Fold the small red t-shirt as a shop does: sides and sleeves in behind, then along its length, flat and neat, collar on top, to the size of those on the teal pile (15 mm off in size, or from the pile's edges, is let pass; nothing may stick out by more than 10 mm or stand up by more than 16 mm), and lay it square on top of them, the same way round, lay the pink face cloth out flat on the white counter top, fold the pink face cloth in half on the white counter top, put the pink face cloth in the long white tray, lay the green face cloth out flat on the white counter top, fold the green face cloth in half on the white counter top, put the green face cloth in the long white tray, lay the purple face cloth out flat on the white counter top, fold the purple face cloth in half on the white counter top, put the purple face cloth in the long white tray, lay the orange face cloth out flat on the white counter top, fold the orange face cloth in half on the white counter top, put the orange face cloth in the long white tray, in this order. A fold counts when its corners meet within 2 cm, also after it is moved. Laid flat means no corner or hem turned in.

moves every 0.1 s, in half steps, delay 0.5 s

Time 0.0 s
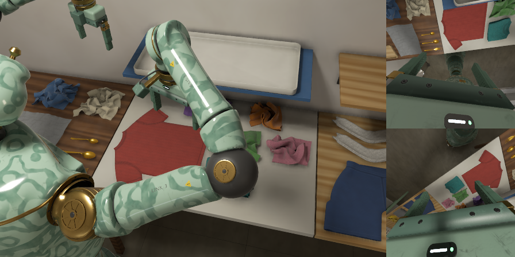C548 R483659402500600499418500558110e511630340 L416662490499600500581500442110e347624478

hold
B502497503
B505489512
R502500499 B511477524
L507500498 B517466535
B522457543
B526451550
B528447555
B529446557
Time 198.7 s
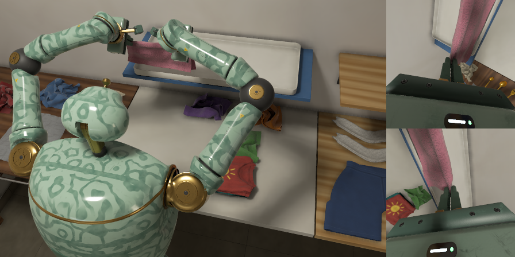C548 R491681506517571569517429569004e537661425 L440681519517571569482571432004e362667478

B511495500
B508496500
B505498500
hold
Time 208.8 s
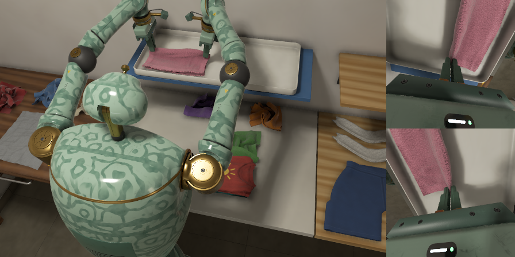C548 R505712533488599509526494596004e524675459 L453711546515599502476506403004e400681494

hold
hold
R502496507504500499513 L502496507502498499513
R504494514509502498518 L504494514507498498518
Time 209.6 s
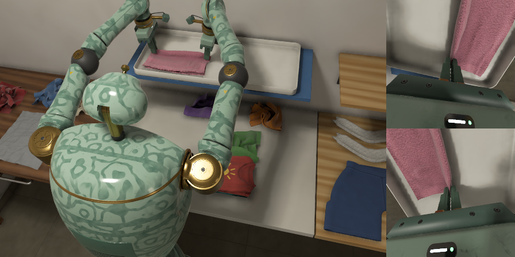C548 R505715535489599510526493596004e524677460 L453714549515599504476507403007e401682494

R505496512516502496500 L502494513514498496500e477494501
R502492513514502496500 L504490514514498496500
R503480509513502498500 L503478511511498497500
R500466506511502497500 L502466507509498497500
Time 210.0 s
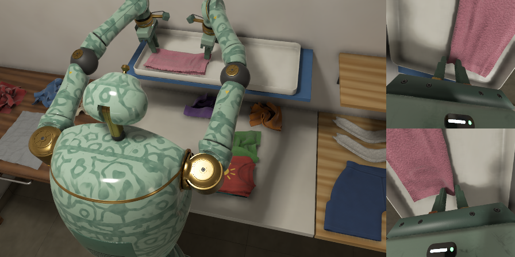C548 R506714538491598519527484595022e527676458 L454713552517598513478517404022e397683495

R500456500 L500458500
R498454493502500501506 L498456491502500499506
R497456480502500507500 L495456482500500494500
R498462464504500514506e543492475 L491460468498500487508
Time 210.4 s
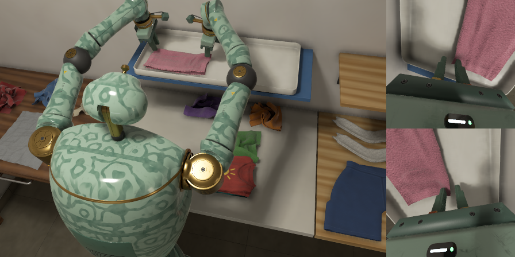C548 R507712541494595529528473592022e530676457 L455712555520595523479527406022e393681495

R504464439505500518500e576500456 L481464446495500482500
R506468416504500520500e593506440 L474468426496500480500
R511476401504500520500e598514429 L468476411496500480500
R511486399503500518500 L468486411495500482500
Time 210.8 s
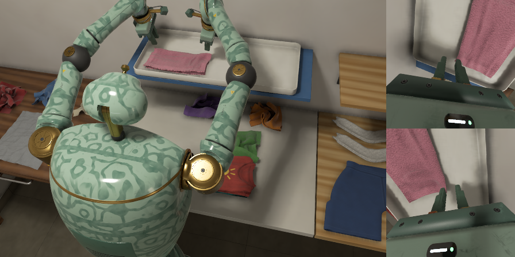C548 R507704541494594533528469591028e530672455 L455703554521594526481530407028e393677494

R509494434501498511500 L477496443
R504498474 L492500479
L499502498
hold
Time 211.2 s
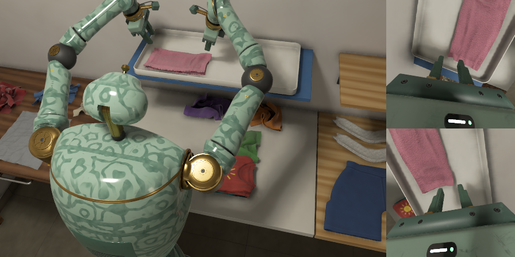C548 R508697528482591537532470590034e548673443 L451696543533591524485531406035e374677494

R499498498500500500500 B499500500
R499498498 B492502500
B478505500
B462508501
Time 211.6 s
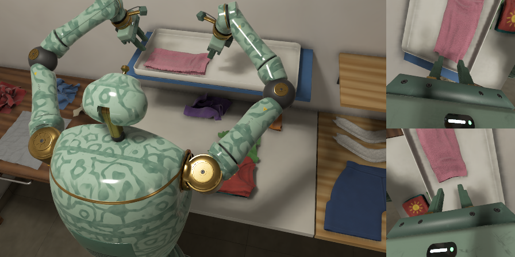C548 R509696517476589538534471589034e555675437 L447696533539589523487530405035e366677493

L495492488501500498500 B451510501
B445512501
L499498498 B444512501
B450510501
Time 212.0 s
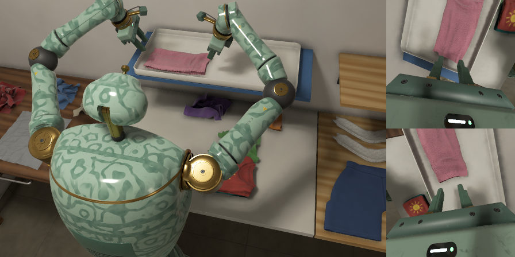C548 R509696516476589538534471590034e553675434 L447696532539590522486529405035e365677489

B461508500
B475505500
hold
hold
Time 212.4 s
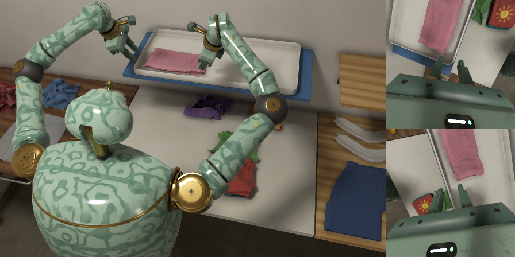C548 R498695496476589538533471590034e543675414 L437695512539589522487529405035e354677469

hold
hold
hold
hold
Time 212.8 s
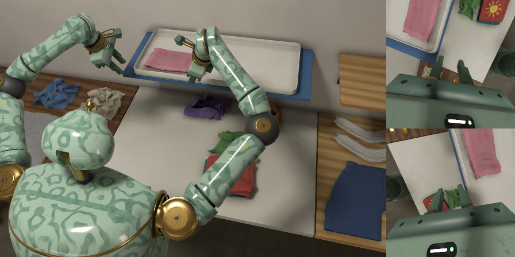C548 R491695482476589538533470590034e537675404 L430695498539589522487529405035e349678458

hold
L503514489499498498500
L506526473497496495500
L511536464496494493500
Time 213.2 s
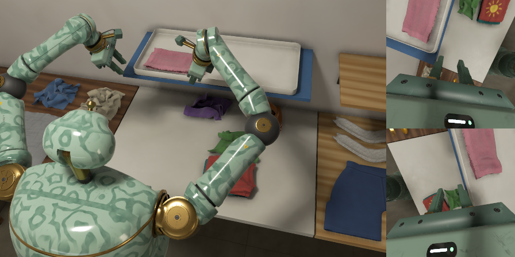C548 R492696483476589538533471590034e538675404 L430696499539589522487529405035e349678459

L515542465496492493500
L522550463494492492500
L526558462495492490500
L530564463495492490500
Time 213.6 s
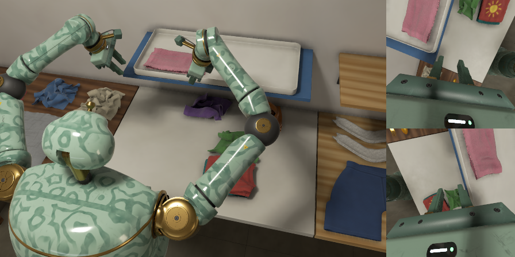C548 R492696484476589538533471590034e538675404 L431698497540589522488529405035e348679459

L534570464495490490500
L542576465495490490500
L550582467493490489500
L555586470493490488500
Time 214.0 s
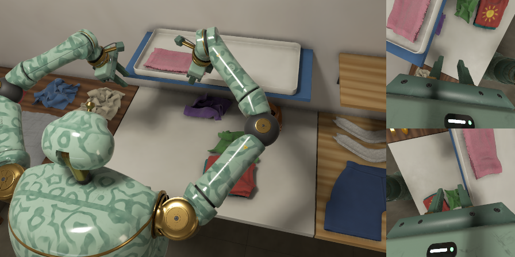C548 R492696483476589538533471590034e538675404 L434707490544587521495526404035e344685460

L556588473493490488500
L549574481495492490500
L539558487496494493497
L534548491497494495497
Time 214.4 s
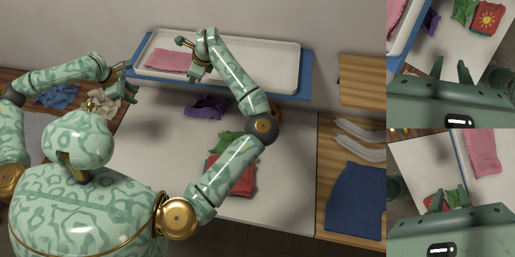C548 R492696483476589538533471590034e538675404 L442723482549585521504522403035e346693462

L534546491497494495500
L535548494498494493500
L537548494498494493500
L537548496498494493500
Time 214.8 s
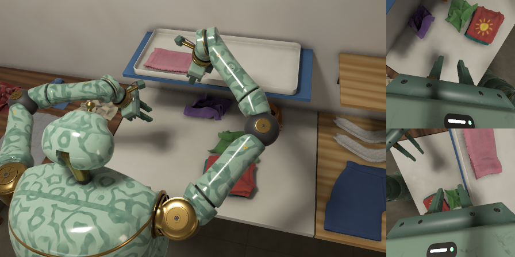C548 R492696483476589538533471590034e538675404 L453739478553582521511517402034e352703464

L537548496497496495500
L534546498497496495500
L536544498497494495500
L536544498498494493500
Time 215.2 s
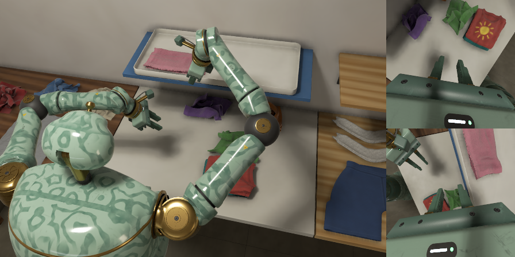C548 R492696483476589538533471590034e538675404 L460750476556580521516515402032e358710465

L537548501498494493500
L549560504496492493500
L562572508495492490500
L567576512495492490500
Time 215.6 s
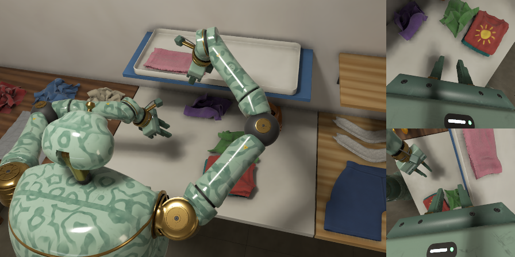C548 R492696483476589538533471590034e538675404 L468760476558579522520512403032e365717465

L564572515497490491500
L560566516497490491500
L556560517497492491500
L551552519496494493500
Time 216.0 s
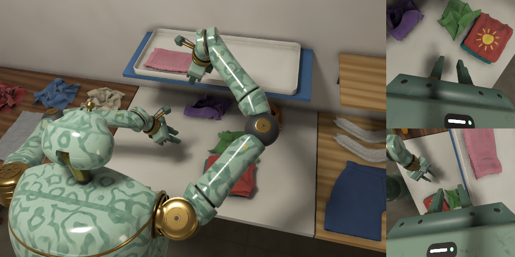C548 R492696483476589538533471590034e538675404 L478771476561576522526508404032e374727462

L543544517498494493500
L526524512499496496500
L509508505
L499498502
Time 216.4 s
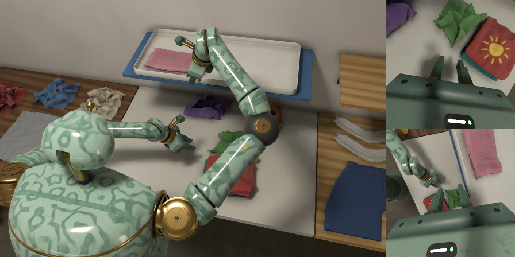C548 R492696483476589538533471590034e538675404 L491786480564573524532503405032e386737456

hold
L500500500
L510508503
L517516505
